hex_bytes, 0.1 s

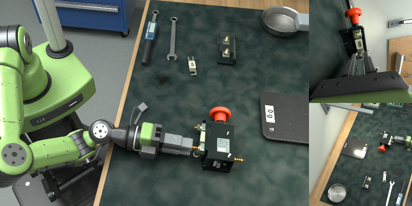R 87 719 390, 99 8 -15, 8 -100 -1, 24. Camera 1672, 0 80 59, 100 0 0

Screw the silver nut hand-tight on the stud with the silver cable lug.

800800800800800800DA9
